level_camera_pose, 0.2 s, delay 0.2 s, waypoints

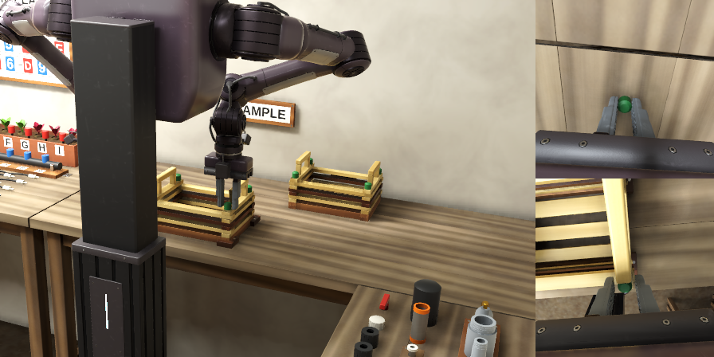R -75 627 1592, 0 100 -1, 94 -1 -34, 28. L -469 719 1898, 1 100 0, 34 0 94, 18. Base. Camera 1535, 1 33 94, 100 -4 0
R481657648500600499594499466028 L383680724501600500534500594018 B500500500

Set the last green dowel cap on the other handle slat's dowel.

R481653648500600500594500465000 L385670722500600501535500594000 B501500500
